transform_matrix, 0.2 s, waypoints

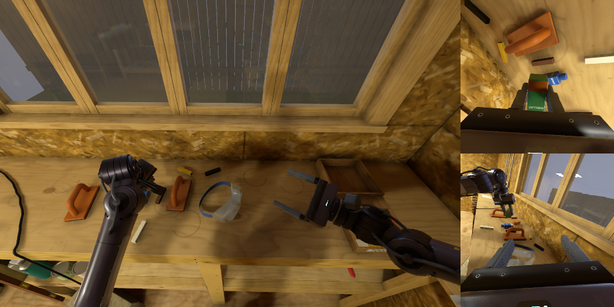R 443 -156 1226, 55 84 -4, 78 -49 40, 90. L 525 288 1139, 47 12 -87, -78 51 -35, 32. Base. Head 0 43. Camera 138 -1 1646, 73 0 -68, 0 -100 0
right matrix: -0.316 0.776 0.546 0.443 0.250 -0.487 0.837 -0.156 0.915 0.401 -0.041 1.226; gripper: 0.090
left matrix: -0.402 -0.784 0.474 0.525 -0.851 0.511 0.124 0.288 -0.339 -0.353 -0.872 1.139; gripper: 0.032
base: 0.000 0.000 0.000
head: -0.001 0.751

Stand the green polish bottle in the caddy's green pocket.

right matrix: -0.182 0.831 0.525 0.446 0.267 -0.472 0.840 -0.157 0.946 0.293 -0.136 1.225
left matrix: -0.505 -0.695 0.512 0.533 -0.761 0.638 0.115 0.261 -0.407 -0.332 -0.851 1.144; gripper: 0.028
